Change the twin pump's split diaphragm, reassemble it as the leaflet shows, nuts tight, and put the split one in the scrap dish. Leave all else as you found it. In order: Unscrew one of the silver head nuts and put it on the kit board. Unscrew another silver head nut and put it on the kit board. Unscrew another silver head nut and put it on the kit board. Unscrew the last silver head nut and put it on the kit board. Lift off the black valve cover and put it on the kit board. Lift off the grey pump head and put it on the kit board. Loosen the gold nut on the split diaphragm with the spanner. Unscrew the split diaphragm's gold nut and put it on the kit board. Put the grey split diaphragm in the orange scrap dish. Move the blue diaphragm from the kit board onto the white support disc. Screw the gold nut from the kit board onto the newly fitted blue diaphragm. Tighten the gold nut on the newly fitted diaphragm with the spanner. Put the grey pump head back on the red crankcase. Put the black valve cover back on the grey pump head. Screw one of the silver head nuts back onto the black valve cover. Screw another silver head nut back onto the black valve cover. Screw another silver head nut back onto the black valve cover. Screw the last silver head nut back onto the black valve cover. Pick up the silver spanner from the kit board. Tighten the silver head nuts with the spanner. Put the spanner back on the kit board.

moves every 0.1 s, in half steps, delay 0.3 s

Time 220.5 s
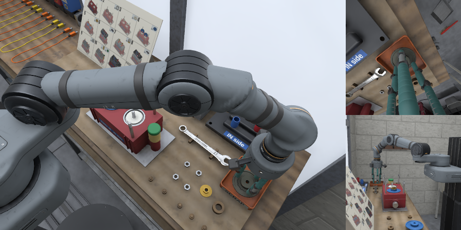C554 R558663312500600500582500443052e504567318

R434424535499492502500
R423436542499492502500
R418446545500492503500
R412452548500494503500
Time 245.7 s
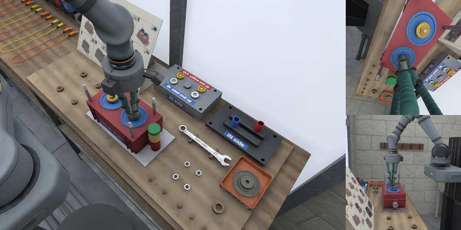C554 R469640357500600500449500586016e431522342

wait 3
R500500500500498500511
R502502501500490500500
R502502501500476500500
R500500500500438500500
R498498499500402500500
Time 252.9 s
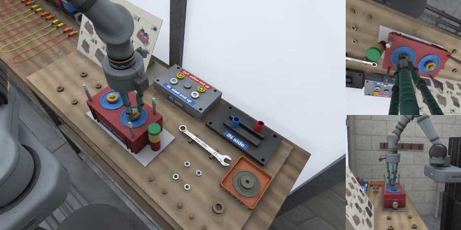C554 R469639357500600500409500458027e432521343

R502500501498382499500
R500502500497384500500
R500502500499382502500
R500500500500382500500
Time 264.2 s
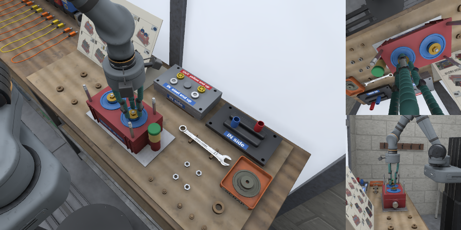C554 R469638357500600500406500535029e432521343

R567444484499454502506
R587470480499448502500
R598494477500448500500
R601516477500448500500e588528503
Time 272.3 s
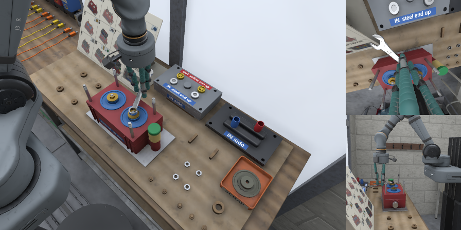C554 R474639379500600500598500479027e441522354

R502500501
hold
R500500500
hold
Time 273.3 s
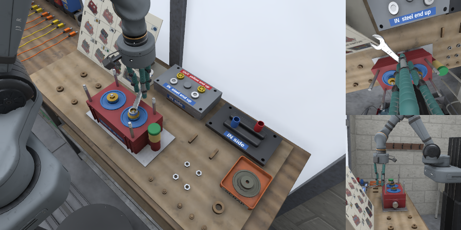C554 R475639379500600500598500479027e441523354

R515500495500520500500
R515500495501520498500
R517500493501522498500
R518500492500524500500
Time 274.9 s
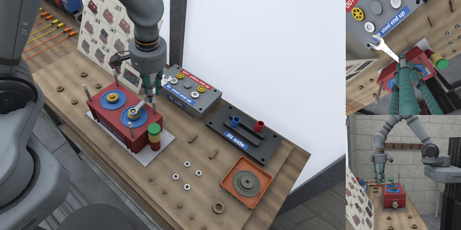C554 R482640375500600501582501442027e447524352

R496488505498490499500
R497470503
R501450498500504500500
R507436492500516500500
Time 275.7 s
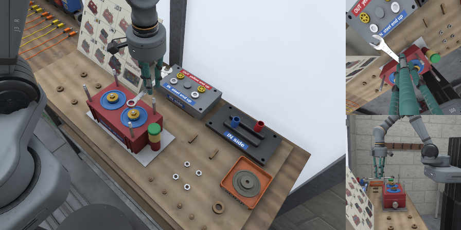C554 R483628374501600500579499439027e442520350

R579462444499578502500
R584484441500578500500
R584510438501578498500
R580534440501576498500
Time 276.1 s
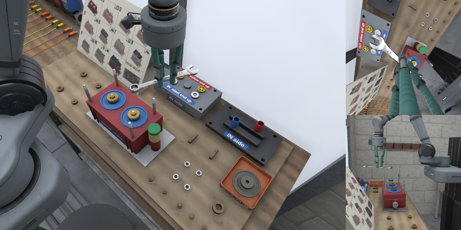C554 R496612365500600500535500406027e444518343

R569558449501568498500
R558576461500560497500
R546590469500552497500
R534596477500544497500e551550500
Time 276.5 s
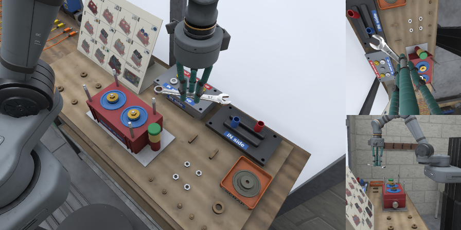C554 R513616352499600500477500403027e458521339

R526602483500538497500e546558503
R518602489500530497500
R510602495501518498500
R504598498501508498500
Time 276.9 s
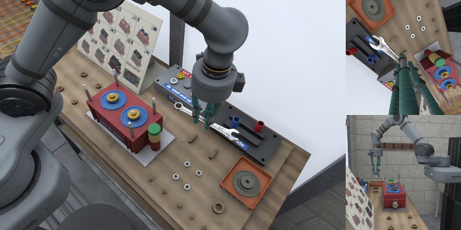C554 R523636345499600500442500418027e471531338

R503582500
R499564502
R497542503
R499528502
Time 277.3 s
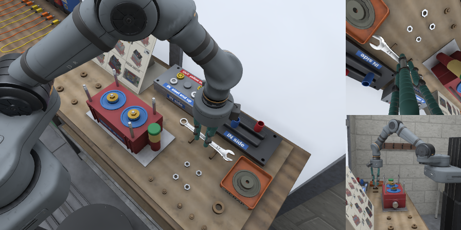C554 R525658343499600500432500427027e481543338

R500512500
R500504500500500500500
hold
hold
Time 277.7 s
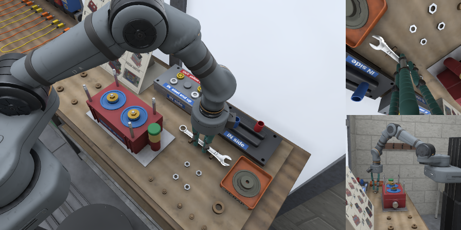C554 R525667343501600500432501426027e484550339

R499500502500500500517
R499498502
R499496502
R498498499500500503500
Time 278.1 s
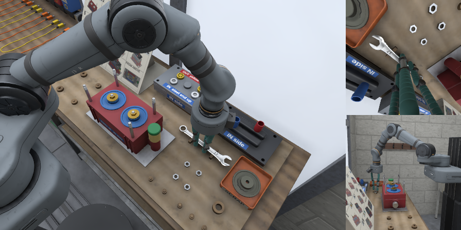C554 R525667343501600500432501427027e484550339

hold
hold
hold
hold
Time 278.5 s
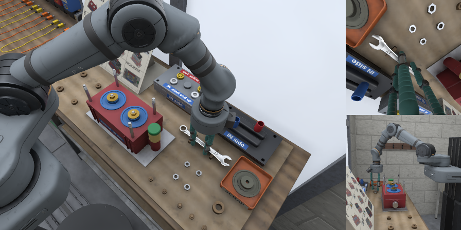C554 R525666343500600500432500427044e484550339

R500482500
R500462503500496500500
R498448509500482500500
R494444522500462500500
R492442546500436500500
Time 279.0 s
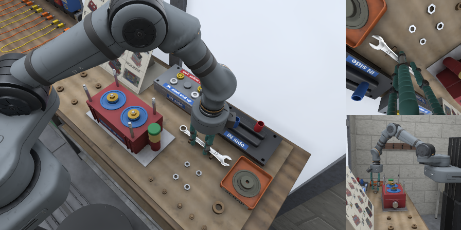C554 R525665343500600500432500427044e484549339

R486444567500416500500
R482452580499414502500
R481458588499416502500
R483464592500418500500
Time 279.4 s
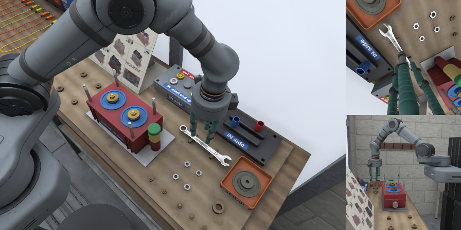C554 R524653349501600500456501410044e479541341

R482470593500418500500
R480476592500418500500
R482480593500416500500
R482488593500412500500
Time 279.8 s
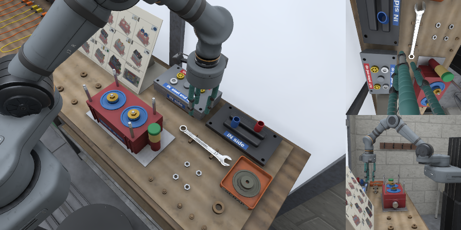C554 R520643367500600500520500402044e474537350

R482496590500408500500
R487506572502416501500
R492516549502430501500
R497522524503460500500e500520516
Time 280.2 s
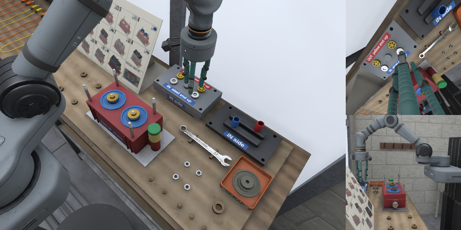C554 R516639388500600499575499434044e472538360

R498524511503486500500
R497516503
hold
hold
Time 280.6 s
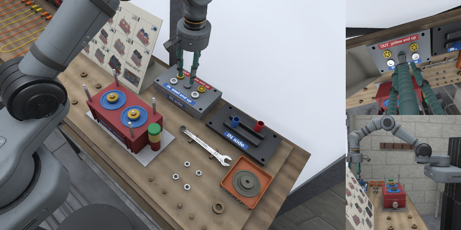C554 R514642400500600500598500479044e472543366

hold
hold
hold
hold
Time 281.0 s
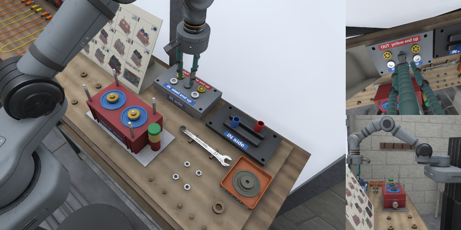C554 R514644400500600500598500480044e473544367

R500514500498498499500
R500528503
R500534503
R502534501
R501530498
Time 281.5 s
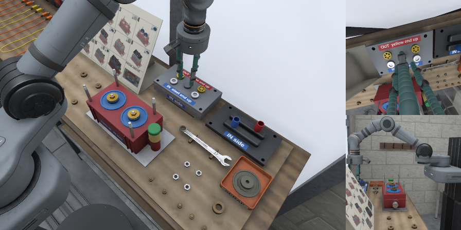C554 R514645400500600500598500480044e473544367

R500524500
hold
hold
R500502500500500500460
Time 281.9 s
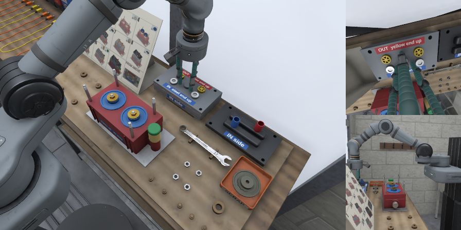C554 R514652400500600499598500481044e474548369

R500502500500500500460
R500502500500500500460
R501502498500500500460
hold
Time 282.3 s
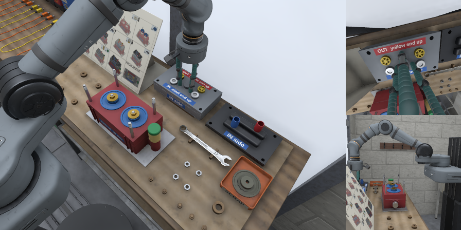C554 R514653400500600500598500481044e474549369

hold
hold
hold
R500500500
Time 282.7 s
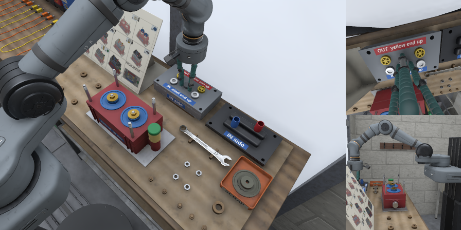C554 R514653400500600500598500481030e475549369

hold
hold
hold
R500494500
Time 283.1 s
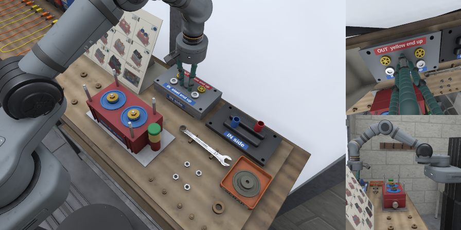C554 R514654400500600500598500481029e475549369

R500486500
R500478500
R502470501
R500458500
R498438499501500498500
R498424499
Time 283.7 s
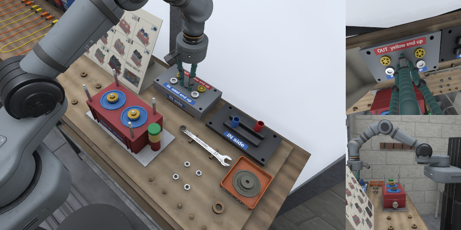C554 R514653400500600499598500481029e474548369

R497420497
R494422498
R493420496
R490420494
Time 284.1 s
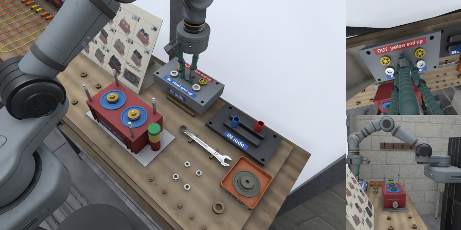C554 R514642400500600499598500481029e472543367

R488422492
R487422491
R485422490
R479424487
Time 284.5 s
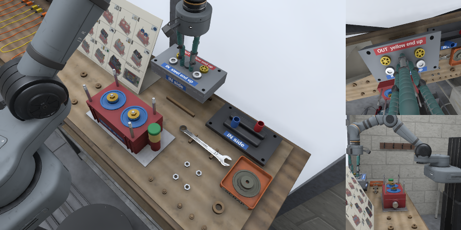C554 R513626400500600499598500481029e469536363

R476426484
R472428481
R466432478
R460438476
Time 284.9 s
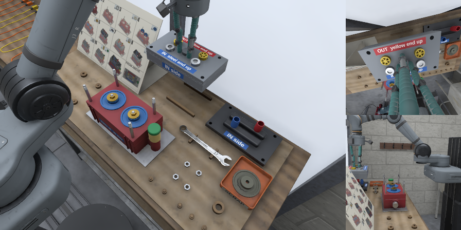C554 R510610398500600500598500481029e465530359

R454442473
R448450468
R443460465
R440472463e441476470
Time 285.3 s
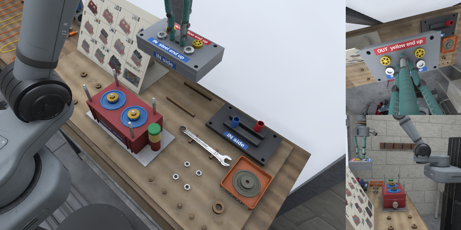C554 R503597393500600500598500481029e458523354

R438484461
R437496460
R438506459
R442516460
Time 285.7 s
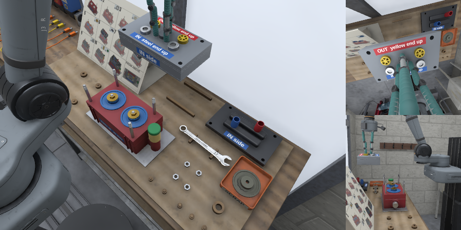C554 R491589386501600500598499481029e446517346

R445524465
R448532468
R454538470
R460544476
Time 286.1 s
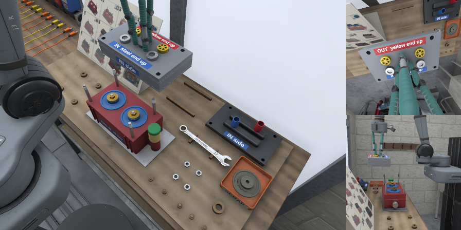C554 R478592378501600501598499481029e433513338

R470546479
R482538487
R492524493
R496508499
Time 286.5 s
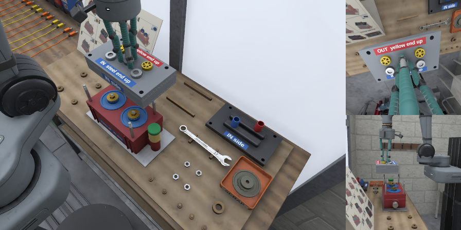C554 R468602372501600500598499481029e425512334

hold
R497492497
hold
hold
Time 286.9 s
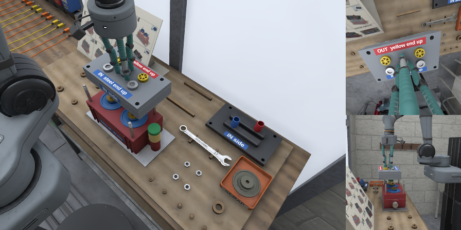C554 R465610371500600500598500481029e424512334

hold
hold
R488494489500502500500
R477494480
R470496476
